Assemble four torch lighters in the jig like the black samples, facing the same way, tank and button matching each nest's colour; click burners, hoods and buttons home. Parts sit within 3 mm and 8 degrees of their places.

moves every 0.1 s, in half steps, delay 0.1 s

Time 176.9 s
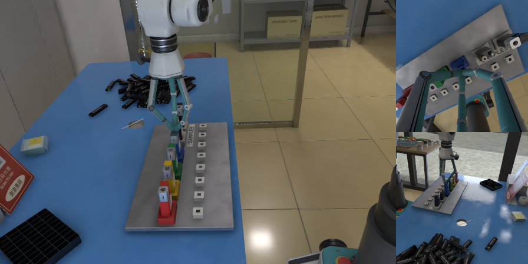C533 R481612428500600499589500546000t500496699i503503699m495503699e540524497

Rt500510497i488493496m512493496
R507540502t500515494i481488492m520489492
Rt500517494i479487491m521488491
Ri479486491m522487491
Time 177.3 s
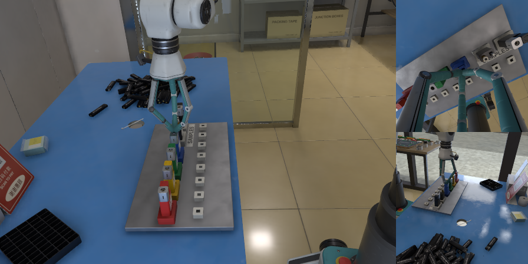C533 R481613427498600500589502546000t500496698i503503698m495503698e539524497

hold
R505528502
R503506503
R503482501
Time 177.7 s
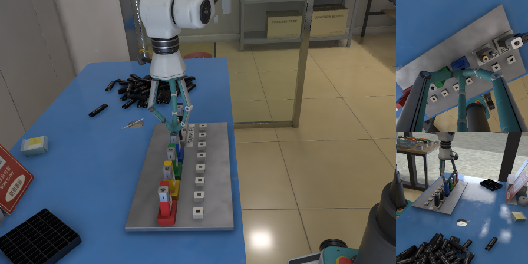C533 R481613427499600500589501546000t500496698i503503698m495503698e539524497

R504454500
R516426496t500511496i485490493m515491493
R535404491t500484501i510505500m490506500e523450515
R555398486t500462502i539522501m462522501e528444517
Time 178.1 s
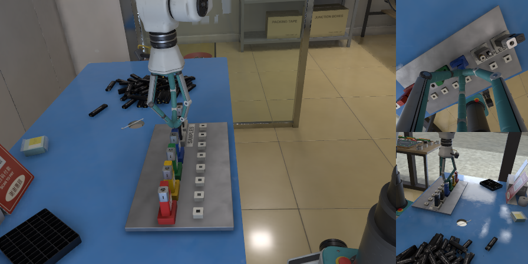C533 R481610428500600500589500546000t500496699i504503699m495503699e540522497

R565400484t500453502i548528501m453528501
R565412484t500462499
R559432487
R545456490i504502499
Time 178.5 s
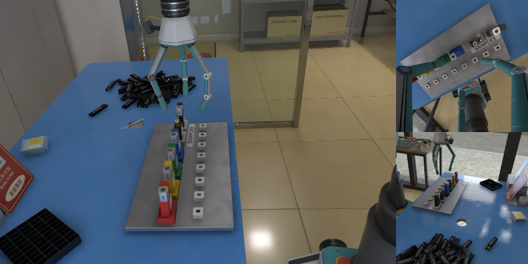C533 R489594426499600500589501546089t500451701i545526701m455526701e545513500

R528476494
hold
hold
hold
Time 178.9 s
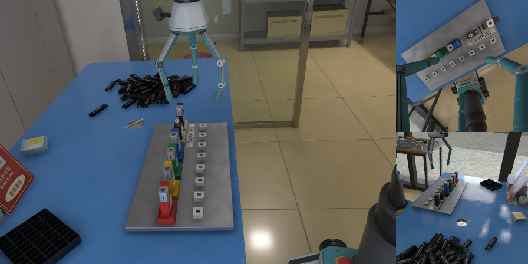C533 R496587425500600500589500546109t500439700i553531700m448530700e547510501

hold
R489510500
R475522503
R461548504
R449570506t500502500i498499500m502499500e479534489
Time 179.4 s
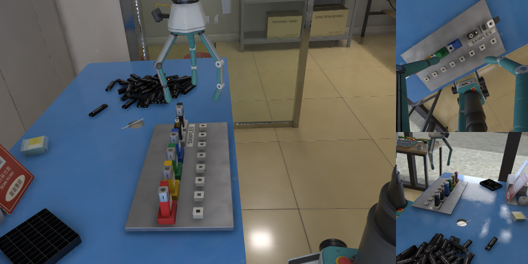C533 R494588425500600500589500546109t500439700i553531700m448530700e546511501

R445588508t500508500i493496500m507496500
R444594510t500512500i490494500m510494500
R454586509t500512500i490494500m510494500
R466572506t500512500i490494500m510494500
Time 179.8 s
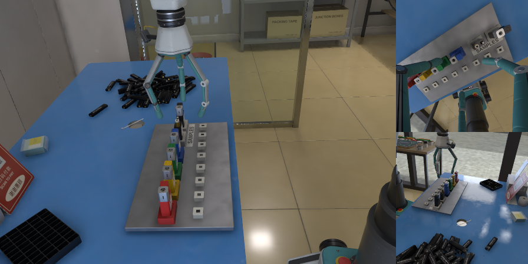C533 R486601427501600500589499546093t500447700i546527699m454526700e542517498

R482546503t500512500i490494500m510494500
Rt500512500i490494500m511494500
R497506499t500512500i490494500m511494500
Rt500505500i496498500m505497500
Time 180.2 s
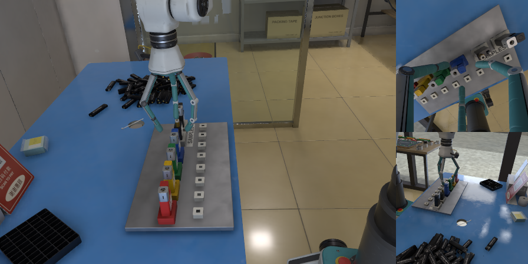C533 R481610428500600500589500546062t500464700i533519700m467519700e540522497

Rt500506500i495498500m505497500
Rt500506500i495498500m505497500
R501498497i496497500m505497500
Rt500506500i496497500m505497500
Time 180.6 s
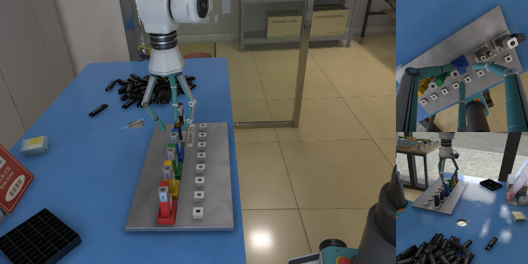C533 R481610428500600500589500546046t500472700i527516700m474515700e540523497

Rt500506500i496497500m505497500
Rt500506500i495498500m505497500
Rt500506500i496498500m505497500
Rt500506500i496497500m505497500
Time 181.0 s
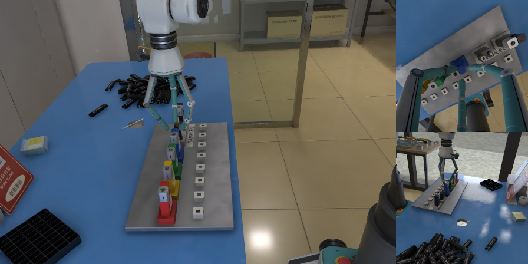C533 R481610428500600500589500546029t500481700i520512700m482510700e540523497

Rt500506500i496497500m505497500
Rt500506500i496497500m505497500
Rt500506500i495498500m505497500
Rt500506500i495498500m505497500
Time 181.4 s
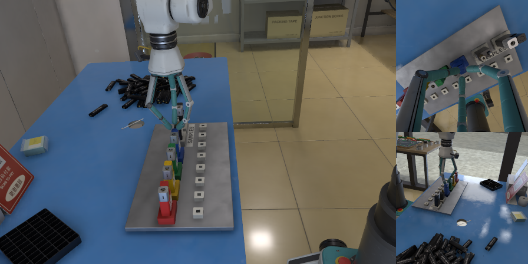C533 R481610428500600500589500546015t500489700i515508700m489507700e540523497

Rt500506500i496498500m505497500
Ri496497500m505497500
Ri496497500m505497500
Ri496497500m504497499
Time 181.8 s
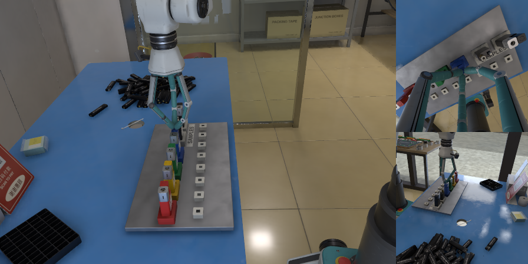C533 R481610428500600500589500546002t500496700i510506700m494504700e540523497

Ri495498500
Ri495497500
Rt500505498i496498498m506496497
Rt500506497i495497497m508495496
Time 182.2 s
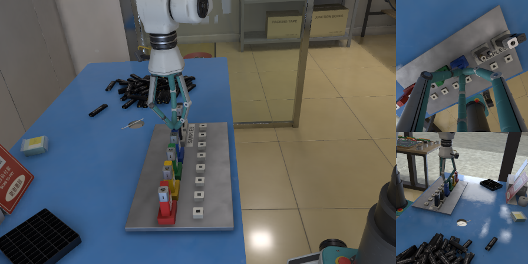C533 R481610428500600500589500546000t500496700i506504700m495504700e540523497

Ri495497497m508495497
Rt500506498i494497498m508494497
hold
hold
R501496497
Rm508495497
Rt500505498
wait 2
R502506499m507495497
R502518499
R506540498m507496497
R508556499e498526501
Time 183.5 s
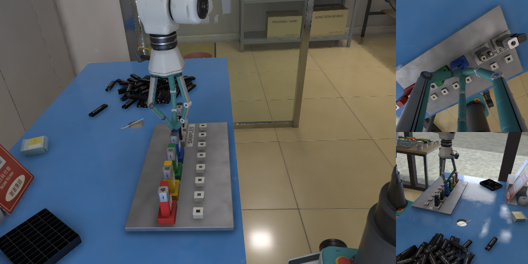C533 R481611428500600500589500546000t500496700i506504700m495504701e540523497

R508552499t500504498
Rt500510496i487492495m514491495
Rt500516494i480488492m521487491
R507548502t500517493i479487491m522486490
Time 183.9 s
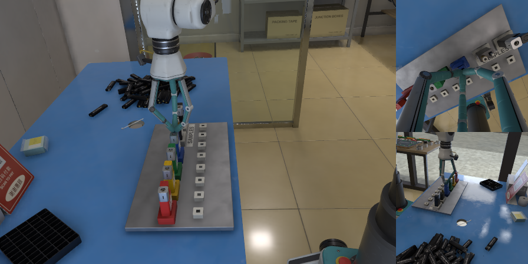C533 R481613428498600500589502546000t500497698i506504698m496504698e540524497

Rt500516494
Ri480488492
R507530502t500517494m522485491
R504502500
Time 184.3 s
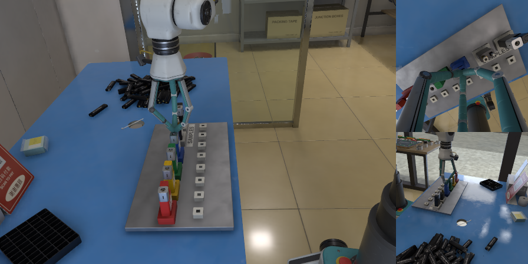C533 R481613427498600500589502546000t500498698i505504697m497504698e539524497

R503476501
R504450500
R516424496t500511496i486491494m516489493
R535402491t500483502i510506501m490504500e522448513
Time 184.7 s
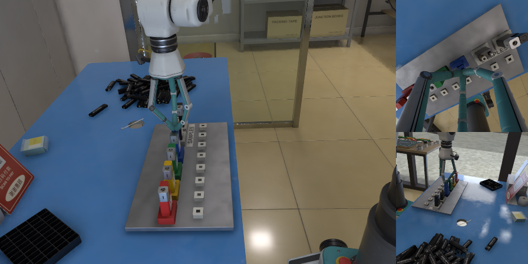C533 R481611428500600500589500546000t500497699i505503699m497504699e540523497

R553398487t500462503i538522502m461521501
R565398484t500453502i547528501m451527501
R567412484t500461498m464520499
R559432487
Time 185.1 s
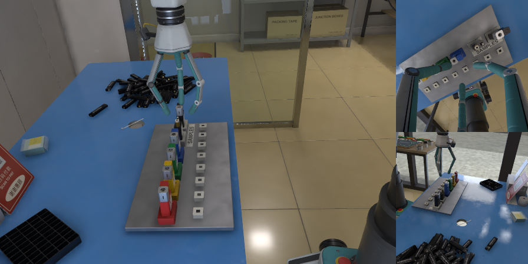C533 R487595427500600500589501546074t500459702i539523701m462522701e543515499

R543456490t500492499
R526476495
hold
hold
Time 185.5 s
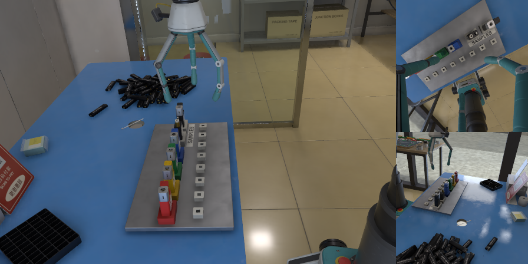C533 R495587425500600500589500546110t500439700i553531700m447530699e547511501

R503498497
hold
hold
hold
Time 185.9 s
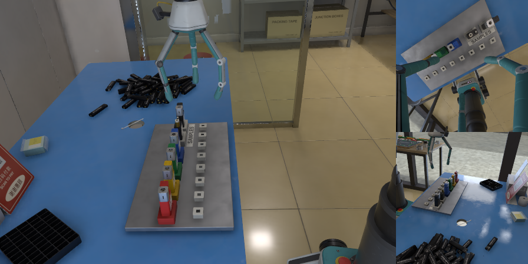C533 R496586425500600500589500546110t500439700i553531700m447530699e547510501

hold
hold
hold
hold
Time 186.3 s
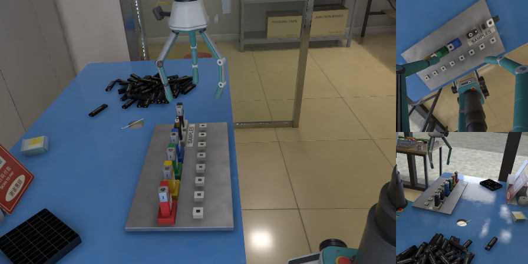C533 R496586425500600500589500546110t500439700i553531700m447530699e547510501

done
